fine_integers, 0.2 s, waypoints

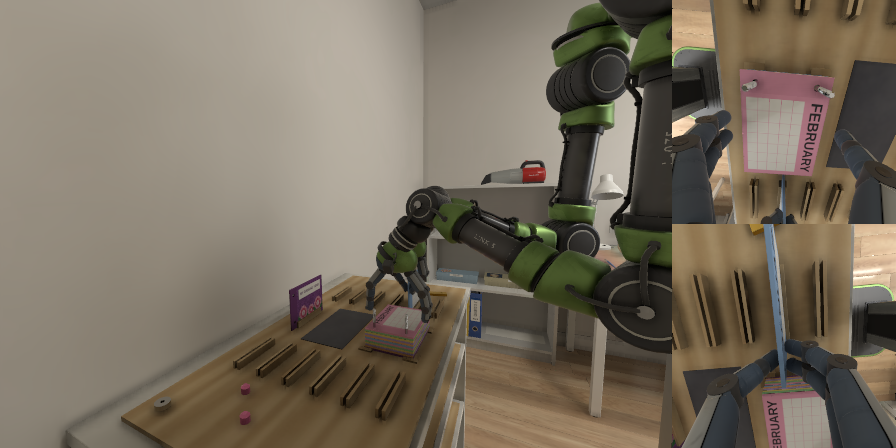R 459 -68 90, 0 -14 -99, -100 0 0, 2, tips 0 -10 146, 12 9 147, -12 9 147. L 447 87 87, 0 0 -100, 100 -1 0, 114, tips 0 66 146, 12 -65 147, -12 -65 147. Base. Camera 242 731 357, 48 -87 -11, -88 -48 -3
45887,-6755,9007,21465,-21474,1535,153,0,-1011,14579,1151,853,14670,-1152,851,14674,44708,8661,8675,22312,22081,3,11361,0,6573,14606,1151,-6511,14727,-1152,-6486,14748,0,0,0

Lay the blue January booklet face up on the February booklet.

45880,-6755,10252,21466,-21476,1534,0,0,654,13775,1152,-396,14125,-1152,-155,14168,44876,7782,10880,22294,21569,845,11581,0,6628,14585,1152,-6591,14671,-1151,-6660,14671,2,2,0
